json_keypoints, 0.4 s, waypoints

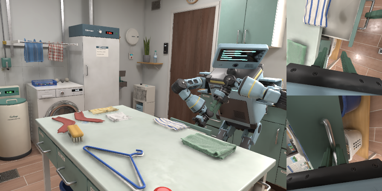R 454 -87 756, 87 0 -50, -50 0 -87, 12. L 518 99 968, 41 -21 -89, -91 0 -42, 40. Base. Camera 1668 760 1300, -64 -74 -20, -76 65 3
{"right": {"points": [349.6, -86.0, 815.7, 461.7, -86.6, 770.1, 445.9, -86.7, 742.4]}, "left": {"points": [468.7, 124.8, 1074.6, 491.0, 99.2, 955.7, 545.6, 99.1, 981.2]}, "base": [0.0, 0.0, 0.000]}

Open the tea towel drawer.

{"right": {"points": [346.8, -86.6, 816.8, 456.0, -87.1, 766.2, 446.1, -87.2, 748.8]}, "left": {"points": [465.0, 124.2, 1076.6, 487.8, 98.6, 957.7, 542.2, 98.5, 983.4]}, "base": [-0.6, -0.1, -0.001]}
